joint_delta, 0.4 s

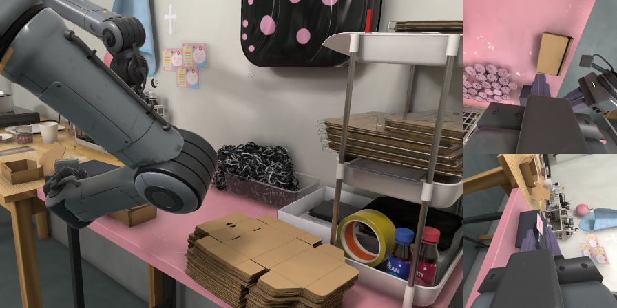R joints 45 27 -110 107 32 -16 -48, 352 143 91, 45 87 -19, 10 16 98, 24. L joints 103 11 -115 95 -66 11 83, 465 32 147, 0 0 -100, -100 1 0, 0. Torso joints 464. Base. Camera -92 -762 415, 74 62 -27, 65 -76 3

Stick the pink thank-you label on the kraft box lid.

R495484501486505505485500 L501500499498499501497500 B500500500
